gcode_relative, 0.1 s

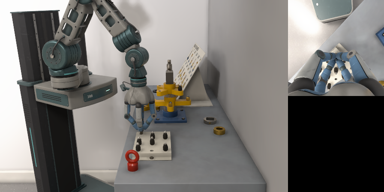R 461 -31 52, 0 0 -100, 83 55 0, 7, tips 0 -12 156, 13 0 157, 0 14 156, -13 0 157. Base. Camera 1111 -841 482, -59 76 -29, 80 60 -4

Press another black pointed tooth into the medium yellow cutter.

G91 G1 X3.8 Y9.0 Z11.0 A0.0 B0.0 C0.0 S0.0
